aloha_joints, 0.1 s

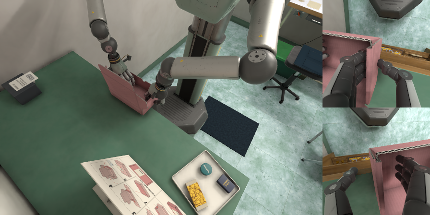R joints 67 48 -98 102 -58 -10 48, 450 -181 801, -2 24 -97, -2 97 24, 88, tips 0 -53 145, 23 52 147, 0 52 147, -23 54 147. L joints 79 26 -112 103 -52 -13 75, 443 37 817, 2 -24 -97, -6 97 -24, 3, tips 0 10 141, 23 -11 145, 0 -11 145, -23 -12 145. Torso joints 795. Base. Camera 867 364 1577, -46 -30 -84, -63 78 7
[1.378, 0.462, -1.952, 1.800, -0.904, -0.222, 1.316, 0.03, 0.000, 0.010, 0.141, 0.023, -0.011, 0.145, 0.000, -0.011, 0.145, -0.023, -0.012, 0.145, 1.178, 0.836, -1.709, 1.785, -1.012, -0.176, 0.835, 0.70, 0.000, -0.053, 0.145, 0.023, 0.052, 0.147, 0.000, 0.052, 0.147, -0.023, 0.054, 0.147, 0.795, 0.000, 0.000, 0.000]

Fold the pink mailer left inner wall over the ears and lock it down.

[1.378, 0.464, -1.952, 1.801, -0.903, -0.221, 1.314, 0.00, 0.000, -0.003, 0.135, 0.023, -0.001, 0.141, 0.000, 0.000, 0.140, -0.023, 0.000, 0.140, 1.178, 0.836, -1.709, 1.785, -1.012, -0.176, 0.835, 0.87, 0.000, -0.065, 0.145, 0.023, 0.064, 0.147, 0.000, 0.064, 0.147, -0.023, 0.066, 0.147, 0.795, 0.000, 0.000, 0.000]
